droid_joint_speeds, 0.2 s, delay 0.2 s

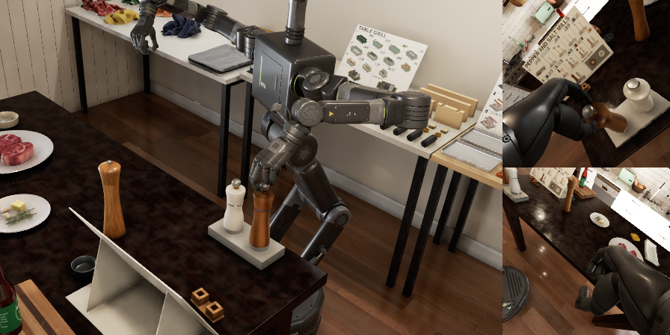R joints 87 86 -64 96 120 -84 -20, 370 -400 302, -16 19 -97, 76 64 0, 15, tips 17 26 107, 18 68 107, 6 44 74, -10 40 66, -21 39 60. L joints 62 113 -55 125 86 -58 31, 316 473 242, 0 0 -100, -98 -18 0, 30, tips 15 -24 124, 24 -70 125, 6 -70 125, -10 -40 66, -21 -39 59. Torso joints 384. Base. Camera 941 1566 1056, -40 -76 -52, -90 43 7

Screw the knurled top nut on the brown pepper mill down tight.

[0.00, 0.00, 0.00, 0.00, 0.00, 0.00, 0.00, 0.84, 0.000, 0.000, 0.000, 0.000, 0.000, 0.000, 0.000, 0.000, 0.000, 0.000, 0.000, 0.000, 0.000, 0.000, 0.000, -0.22, -0.83, 0.55, 0.01, -0.50, -1.88, 1.90, 0.68, 0.000, 0.000, 0.000, 0.000, 0.000, 0.000, 0.000, 0.000, 0.000, 0.000, 0.000, 0.000, 0.000, 0.000, 0.000, 0.000, 0.000, 0.000, 0.00]
